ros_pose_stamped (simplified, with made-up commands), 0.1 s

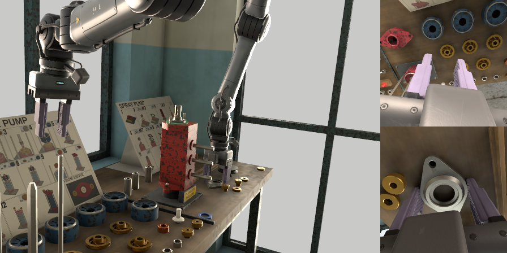R 272 -372 13, 1 0 -100, 98 19 1, 69. L 200 275 276, 6 7 -100, -7 -99 -7, 36. Base. Camera -564 612 452, 70 -69 -18, -70 -72 7
right_pose: {position: {x: 0.2716, y: -0.3722, z: 0.0132}, orientation: {x: 0.637, y: 0.771, z: 0.001, w: 0.003}}
right_gripper: {position: 0.0687}
left_pose: {position: {x: 0.1998, y: 0.2755, z: 0.2764}, orientation: {x: -0.998, y: 0.035, z: -0.026, w: 0.036}}
left_gripper: {position: 0.0361}
base: {forward: 0.0000, left: 0.0000, turn_left: 0.000}

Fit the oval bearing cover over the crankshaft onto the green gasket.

right_pose: {position: {x: 0.2719, y: -0.3717, z: 0.0452}, orientation: {x: 0.637, y: 0.771, z: 0.002, w: 0.004}}
right_gripper: {position: 0.0628}
base: {forward: 0.0000, left: -0.0001, turn_left: 0.000}
